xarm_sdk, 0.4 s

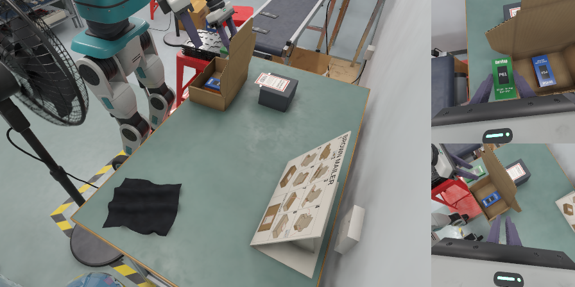R 464 -170 1002, 23 30 -93, 72 -69 -4, 14. L 485 131 827, 50 -5 -87, -11 -99 0, 57. Base. Camera 813 -830 1390, -26 60 -75, 92 40 0
right.set_servo_cartesian([464.3, -170.0, 1001.6, -177.4, -21.9, 45.4])
right.set_gripper_position(96)
left.set_servo_cartesian([484.7, 131.3, 827.3, -179.8, -29.9, -6.3])
left.set_gripper_position(378)
base.move(0.0, 0.0, 0.0)

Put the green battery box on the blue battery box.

right.set_servo_cartesian([496.7, -193.9, 989.2, -178.1, -23.4, 62.8])
right.set_gripper_position(183)
left.set_servo_cartesian([482.9, 30.7, 829.5, -180.3, -30.0, -3.5])
left.set_gripper_position(312)
base.move(0.2, -0.1, 0.0)
